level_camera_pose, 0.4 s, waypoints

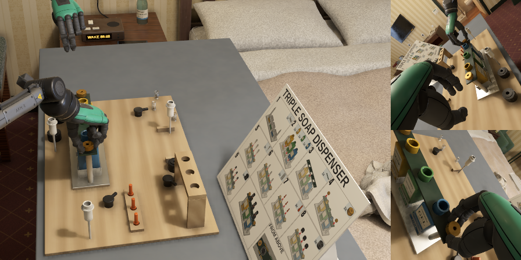R -219 773 1054, 0 100 0, 66 0 76, 18, tips 14 30 124, 24 64 125, 6 64 125, -10 40 61, -21 40 55. L -323 698 1415, 18 95 -24, -35 30 89, 28, tips 15 -25 124, 24 -68 125, 7 -68 125, -10 -40 66, -21 -39 60. Base. Camera 902, 2 56 82, 100 -4 0
R445693514500600500566500576018t500500500i500500500m500500500r500500500l500500500 L419675604518595476465530589028t500500500i500500500m500500500r500500500l500500500 B500500500

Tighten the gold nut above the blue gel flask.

R445693514500600500600500508003t502512496i498494499m500493497r500501497l500500498
